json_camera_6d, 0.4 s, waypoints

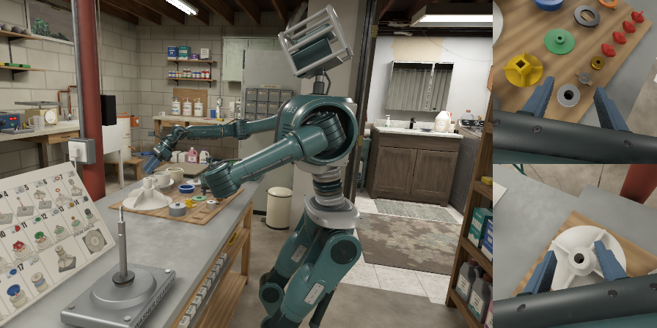R -425 24 1361, -60 79 -13, -47 -22 86, 55. L -144 120 1343, -19 53 83, 97 -1 23, 58. Base. Camera 507, 5 -97 -22
{"right": {"position": [-0.425, 0.024, 1.361], "rotation": [-0.645, -0.576, -0.502, -0.468, -0.221, 0.855], "gripper": 0.055}, "left": {"position": [-0.144, 0.120, 1.343], "rotation": [-0.127, -0.848, 0.515, 0.973, -0.005, 0.231], "gripper": 0.058}, "base": [0.000, 0.000, 0.000]}

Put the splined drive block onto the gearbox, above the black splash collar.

{"right": {"position": [-0.428, 0.074, 1.373], "rotation": [-0.645, -0.576, -0.502, -0.468, -0.221, 0.856], "gripper": 0.055}, "left": {"position": [-0.151, 0.165, 1.356], "rotation": [-0.127, -0.848, 0.515, 0.973, -0.006, 0.231], "gripper": 0.058}, "base": [0.000, 0.000, 0.000]}
